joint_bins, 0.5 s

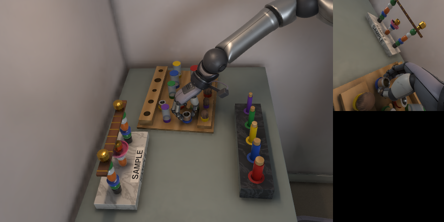R joints 100 47 58 86 -96 -31 24, 601 -167 39, 0 0 -100, 93 38 0, 24, tips 12 20 104, 19 57 105, 6 57 105, -8 34 55. Torso joints 733. Base. Camera 475 486 687, 21 -70 -68, -98 -19 -10

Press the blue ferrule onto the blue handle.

136 131 129 134 131 122 128 23 129 135 126 128 127 127 128 126 126 128 128 125 128 128 128 128
